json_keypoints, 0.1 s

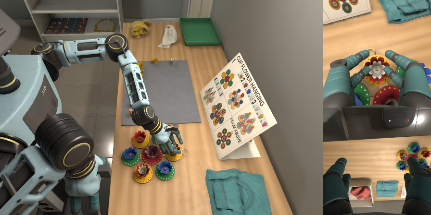R 352 -301 363, 0 0 -100, 0 100 0, 112, tips 19 -66 131, 19 66 131, -19 66 131, -19 -66 131. L 587 -13 62, 62 -18 -77, -28 -96 0, 29, tips 19 23 131, 19 -22 131, -19 -21 131, -19 21 131. Base. Camera 491 -485 881, 4 65 -76, 100 -2 3
{"right": {"points": [352.6, -301.0, 482.5, 352.3, -366.8, 362.5, 352.3, -235.1, 362.6], "thumb": [18.6, -65.9, 131.1], "index": [18.6, 65.7, 131.2], "middle": [-18.6, 65.7, 131.2], "ring": [-18.6, -65.7, 131.2]}, "left": {"points": [512.9, 8.8, 154.5, 579.9, -36.3, 62.4, 593.6, 10.6, 62.3], "thumb": [18.6, 22.7, 131.3], "index": [18.6, -22.3, 131.0], "middle": [-18.6, -21.1, 130.7], "ring": [-18.6, 21.3, 130.9]}, "base": [0.0, 0.0, 0.000]}

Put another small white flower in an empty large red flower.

{"right": {"points": [352.8, -301.0, 482.4, 352.6, -367.0, 362.5, 352.5, -235.3, 362.4]}, "left": {"points": [513.3, 8.6, 158.3, 579.0, -40.9, 66.2, 595.3, 15.0, 66.2], "thumb": [18.6, 28.6, 131.3], "index": [18.6, -28.2, 131.0], "middle": [-18.6, -27.1, 130.2], "ring": [-18.6, 28.8, 130.4]}, "base": [0.0, 0.2, 0.000]}
